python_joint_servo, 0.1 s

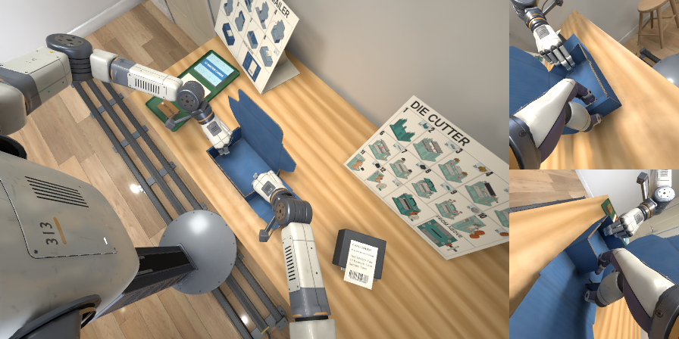R joints 45 47 -79 100 85 -36 -67, 455 -98 45, 28 11 -96, -17 98 6, 41, tips 15 19 124, 24 74 125, 6 75 125, -10 41 65, -21 39 59. L joints 46 48 -80 100 88 -45 -54, 422 126 35, 1 -1 -100, 2 100 -1, 4, tips 15 -32 125, 22 -51 122, 8 -50 123, -10 -43 53, -22 -41 51. Torso joints 800. Base. Camera 345 -238 798, 15 28 -95, 77 -64 -7
right.servo_j([0.793, 0.819, -1.387, 1.750, 1.480, -0.635, -1.171])
right.gripper.move(0.041)
right.move_thumb(0.015, 0.019, 0.124)
right.move_index(0.024, 0.074, 0.125)
right.move_middle(0.006, 0.075, 0.125)
right.move_ring(-0.010, 0.041, 0.065)
right.move_little(-0.021, 0.039, 0.059)
left.servo_j([0.803, 0.844, -1.394, 1.739, 1.530, -0.787, -0.944])
left.gripper.move(0.004)
left.move_thumb(0.015, -0.032, 0.125)
left.move_index(0.022, -0.051, 0.122)
left.move_middle(0.008, -0.050, 0.123)
left.move_ring(-0.010, -0.043, 0.053)
left.move_little(-0.022, -0.041, 0.051)
torso.move(0.800)
base.move(0.000, 0.000, 0.000)

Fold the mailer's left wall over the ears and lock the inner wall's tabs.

right.servo_j([0.798, 0.817, -1.394, 1.751, 1.418, -0.616, -1.169])
right.move_index(0.024, 0.075, 0.125)
right.move_middle(0.007, 0.075, 0.125)
right.move_ring(-0.010, 0.040, 0.066)
left.servo_j([0.793, 0.835, -1.394, 1.711, 1.562, -0.793, -0.968])
left.gripper.move(0.000)
left.move_thumb(0.019, -0.064, 0.110)
left.move_index(0.021, -0.046, 0.120)
left.move_middle(0.005, -0.039, 0.117)
left.move_ring(-0.011, -0.043, 0.056)
left.move_little(-0.021, -0.041, 0.051)
